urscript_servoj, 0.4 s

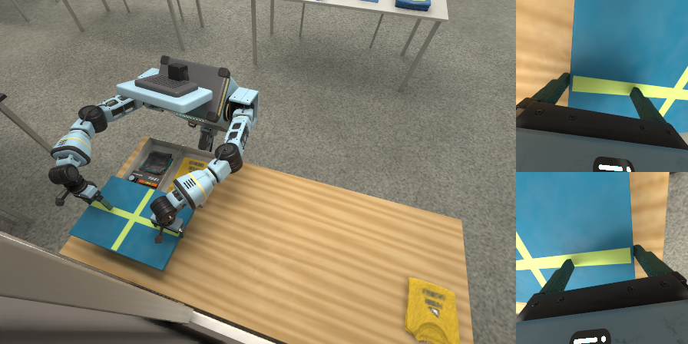R joints 136 23 -101 50 112 -83 25, 700 -199 126, 8 22 -97, 2 -98 -22, 109. L joints 137 16 -105 47 115 -82 29, 700 149 124, 7 -20 -98, -1 -98 20, 110. Torso joints 312. Base. Camera 921 636 1136, -50 -19 -84, -33 94 -2
servoj([2.3703, 0.3972, -1.7608, 0.8686, 1.9513, -1.4480, 0.4418]) # right
rq_move(3) # right
servoj([2.3870, 0.2798, -1.8252, 0.8187, 2.0038, -1.4281, 0.5007]) # left
rq_move(0) # left
set_torso([0.312])
set_base([0.000, 0.000, 0.0000])

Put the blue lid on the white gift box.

servoj([2.3643, 0.3866, -1.7559, 0.8491, 1.9584, -1.4476, 0.4301]) # right
rq_move(6) # right
servoj([2.3810, 0.2694, -1.8208, 0.8000, 2.0091, -1.4266, 0.4906]) # left
rq_move(1) # left
set_base([-0.090, 0.000, 0.0000])
